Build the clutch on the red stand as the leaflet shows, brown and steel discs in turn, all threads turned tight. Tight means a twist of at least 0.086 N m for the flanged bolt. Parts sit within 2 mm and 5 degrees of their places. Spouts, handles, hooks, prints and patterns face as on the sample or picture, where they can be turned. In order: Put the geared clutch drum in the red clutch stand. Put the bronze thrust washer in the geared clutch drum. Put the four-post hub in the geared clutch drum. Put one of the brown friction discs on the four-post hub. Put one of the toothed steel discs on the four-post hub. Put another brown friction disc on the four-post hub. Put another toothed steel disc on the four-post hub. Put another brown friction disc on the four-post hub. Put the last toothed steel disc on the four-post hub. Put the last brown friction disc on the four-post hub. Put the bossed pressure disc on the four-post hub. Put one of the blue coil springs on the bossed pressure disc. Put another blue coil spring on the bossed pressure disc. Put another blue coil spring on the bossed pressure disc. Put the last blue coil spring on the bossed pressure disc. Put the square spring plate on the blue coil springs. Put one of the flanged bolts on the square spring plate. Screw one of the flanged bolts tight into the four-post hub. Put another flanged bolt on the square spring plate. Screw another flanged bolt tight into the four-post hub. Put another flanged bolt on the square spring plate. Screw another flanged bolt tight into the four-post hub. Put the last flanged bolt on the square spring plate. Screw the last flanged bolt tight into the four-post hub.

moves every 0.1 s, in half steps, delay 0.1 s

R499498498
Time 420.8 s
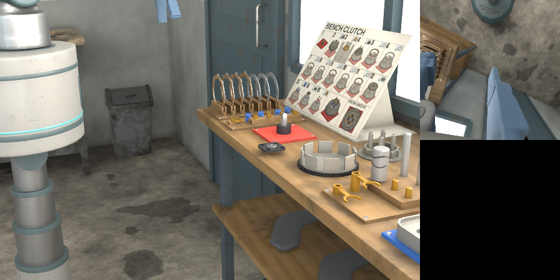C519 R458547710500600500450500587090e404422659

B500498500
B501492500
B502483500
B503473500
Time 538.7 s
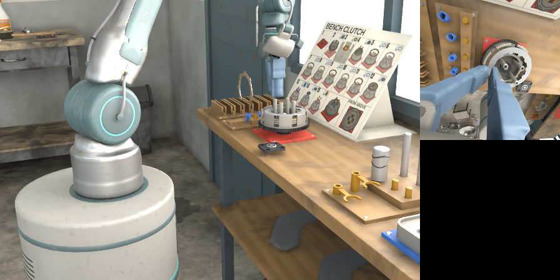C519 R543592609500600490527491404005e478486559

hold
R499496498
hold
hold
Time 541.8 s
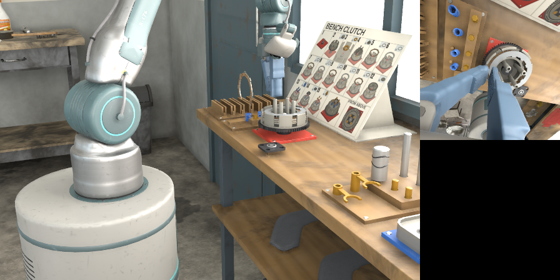C519 R542590610501600491532491406005e477485558

R506452480499572498500
R506454475497586499500
R509460472498592501500
R509468469500594500500
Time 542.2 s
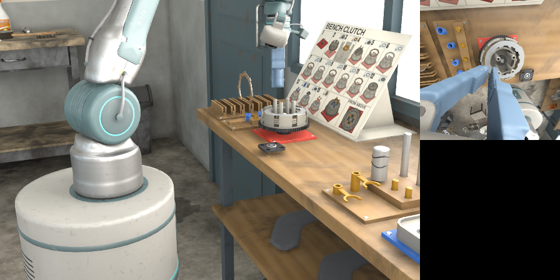C519 R544580606497599490479490403005e477484555

R510476466499594498500
R512482465499594498500
R512490465501594497500
R512496465501594497500
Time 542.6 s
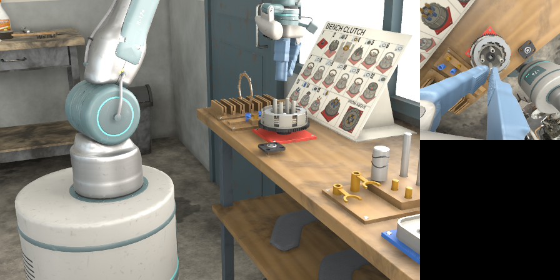C519 R546576600492600494423490437005e477483551

R512502465502594499500
R513508467502594499500
R512516470502592499500
R510520471502592499500
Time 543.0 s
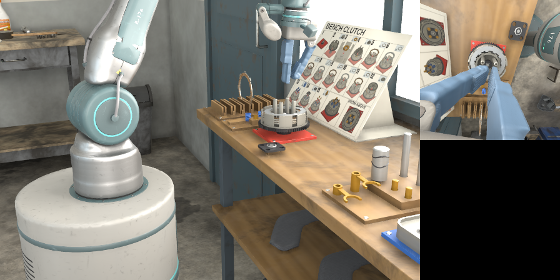C519 R549578593491600501400491499005e477482546

R509526473502594499500
R510530475502594499500
R509538478500592500500
R507544481500588500500
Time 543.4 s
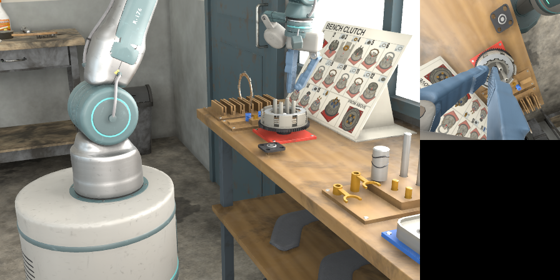C519 R552584588494600507421491561005e478481544

R505542487500572500500
R502532490502554499500
R500516496502528499500
R498504496500510500500
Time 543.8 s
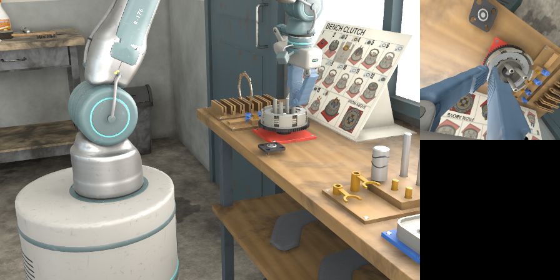C519 R553592585497599510458490590005e479482543

hold
hold
R498508501
R496516502
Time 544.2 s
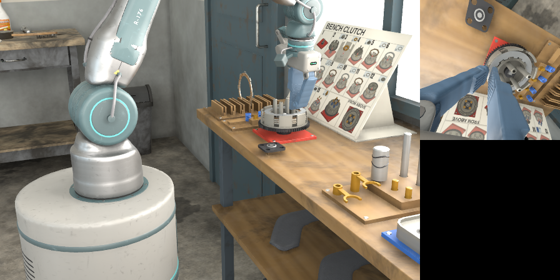C519 R553592585497600509459490591005e480482544

R496518502
R498510501
R499504503499498498500
R499500503499496498500
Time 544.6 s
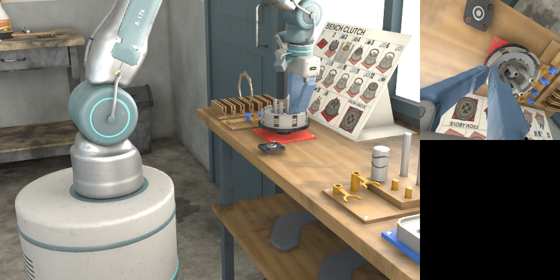C519 R553596585497600509459490591005e481483544

R498500505500494500500
R498498505500494500500
hold
hold
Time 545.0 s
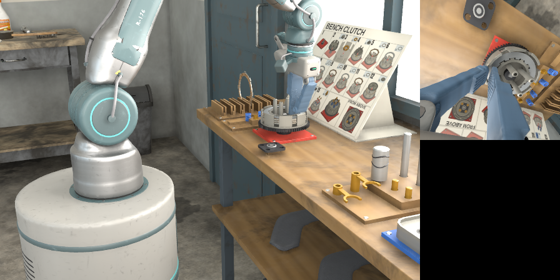C519 R553596587497600509455491589005e481483545

hold
R498484496
R498472496503502501500
R498466496
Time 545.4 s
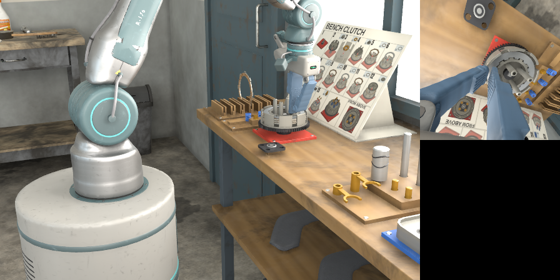C519 R553593586497600509456490589005e480482544

R499470498
R498480501
R497490499
hold
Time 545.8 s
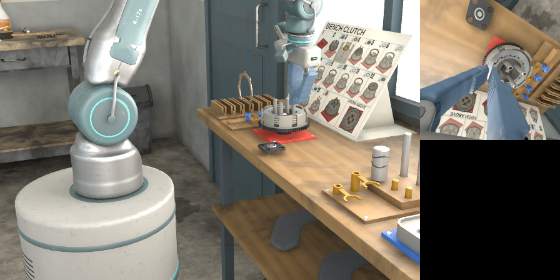C519 R553590586497599510456490589005e478481543

hold
R497480504499478498500
R495460509499454498500
R493446517497432499500
R492446521498418501500
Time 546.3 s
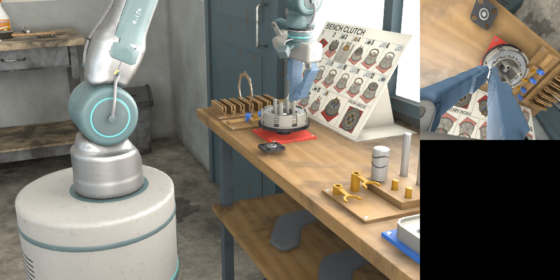C519 R552585587496600509438490578005e477481544

R491452528498408501500
R489462532498406501500
R488472535498406501500
R487482537499406503500
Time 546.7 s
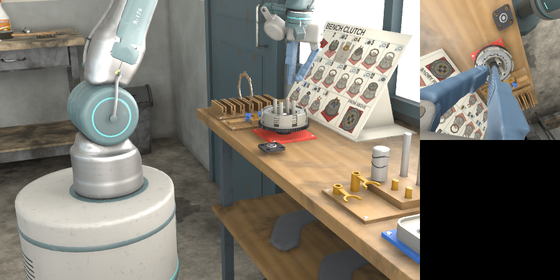C519 R551576593492600503404491525005e478482547

R488494539499408503500
R488506539499408503500
R489516536501406502500
R491524531501406502500
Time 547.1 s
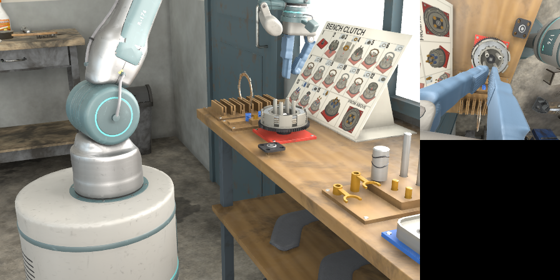C519 R549575602490599496409490460005e480485553

R491532527501406502500
R492538526503408501500
R494548520503410501500
R495550518502414499500
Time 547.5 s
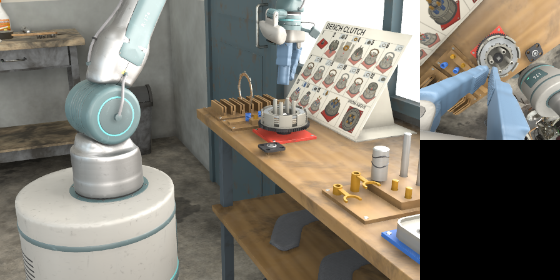C519 R547583608493599492454490412005e481487558

R496546511502430499500
R496536506502450499500
R498520501502474499500
hold
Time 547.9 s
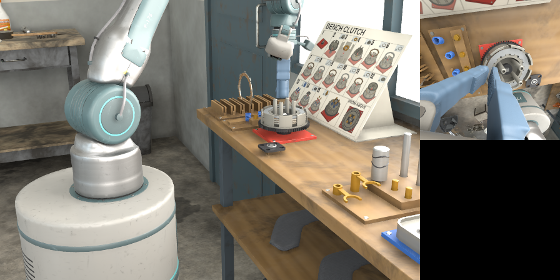C519 R547592610498600491497491400005e482488561

hold
R499496498
R499498498
R499508498
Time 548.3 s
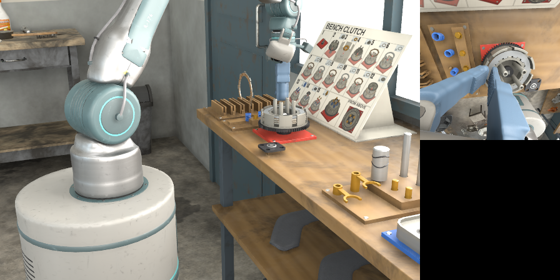C519 R547593610498600491498491400005e482488561

R499516498501500502500
R497518499
R497514499
R497510499
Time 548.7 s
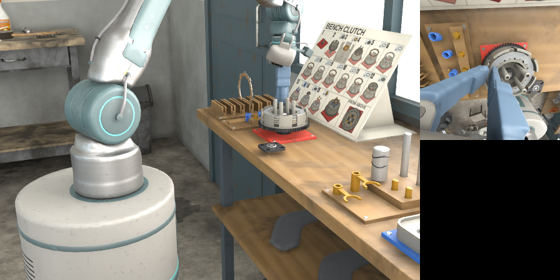C519 R547596610497600491498491400005e483489561

hold
R499500503
hold
hold
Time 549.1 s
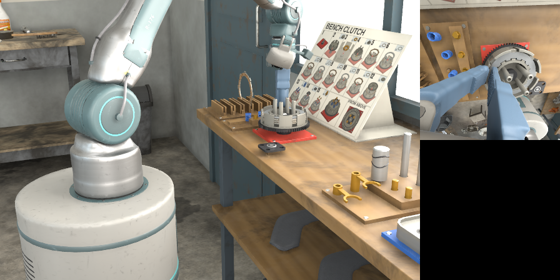C519 R547597611497600491498491400005e484490562

hold
R499478498500502500504
R498460501499504498500
R495446507499520498500
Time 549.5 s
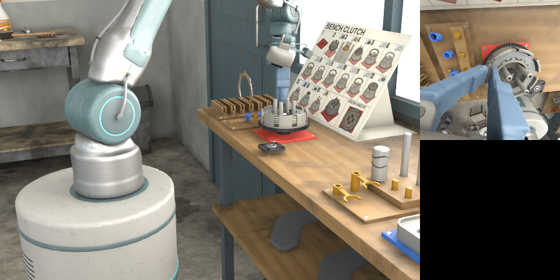C519 R547594611497600491497491400008e482489561

R490444516500542500500
R487450528500566500500
R484462536500584500500
R481474540501592497500
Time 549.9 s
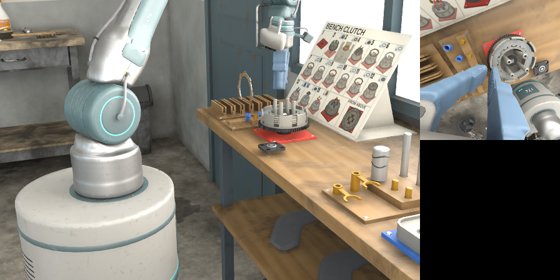C519 R545584617494600492456491411008e481488562

R481478538501594497500
R482482535501594497500
R483484535502594499500
R483488535499594498500
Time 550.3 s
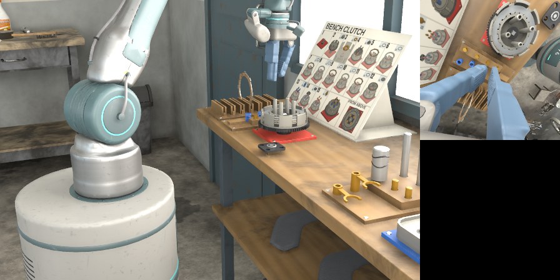C519 R541581625492600497410492458008e480489564

R484490532499594498500
R484490532501594497500
R486490531500594496500
R486490531500594496500
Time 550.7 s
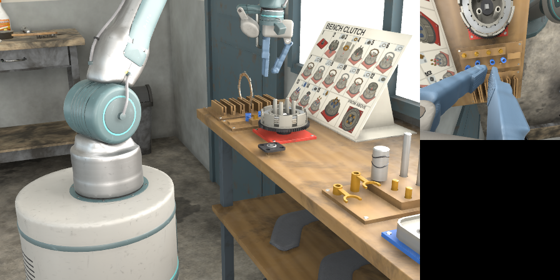C519 R538579632494600501403494523008e479489565

R486494531498594496500
R486494531499594498500
R486494531499594498500
R488492530500594496500
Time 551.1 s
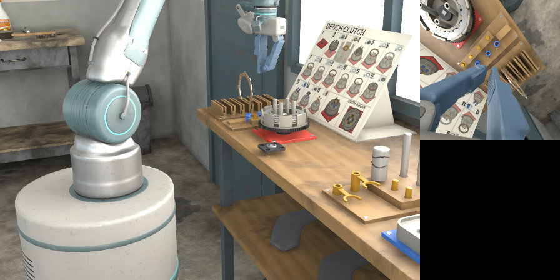C519 R536578639497600502439496579008e477490568

R485494529500594496500
R483494530499594498500
R484496532499594498500
R487496533499594498500
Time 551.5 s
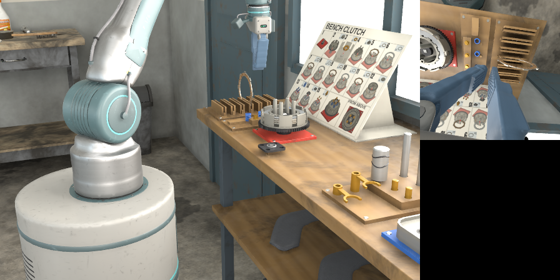C519 R533577646500600501501499600008e476491572

R485498534499594498500
R484498536500594500500
R481500538500594500500
R480500541500594500500
